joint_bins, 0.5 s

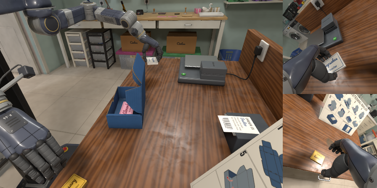R joints 102 77 -86 140 53 -81 56, 335 -325 128, 0 0 -100, 94 -35 0, 72, tips 15 4 125, 21 90 126, 4 90 125, -12 91 122, -28 92 108. L joints 65 93 -95 93 67 -56 44, 559 327 116, 0 0 -100, -99 -11 0, 53, tips 15 -13 124, 21 -81 125, 4 -82 125, -13 -80 122, -28 -79 109. Torso joints 478. Base. Camera 589 -541 448, -10 84 -54, 100 9 -4

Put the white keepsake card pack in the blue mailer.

128 129 130 128 130 127 128 192 128 128 128 128 128 128 128 128 128 128 128 128 128 128 128 135 134 127 153 123 124 145 103 128 128 128 128 128 128 128 128 128 128 128 128 128 128 128 126 128 128 128
